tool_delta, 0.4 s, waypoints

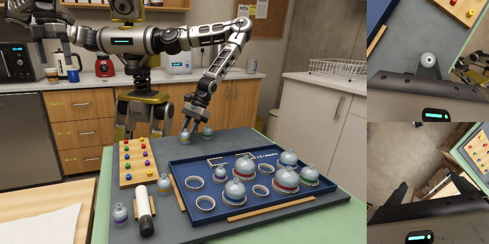R -459 78 757, 0 100 0, 94 0 -33, 110. L 10 352 714, -40 87 -30, -60 1 80, 37. Base. Camera 1207, 0 38 92, 100 0 0

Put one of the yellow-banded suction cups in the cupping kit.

R500500500 L501440462503500494492 B500500500
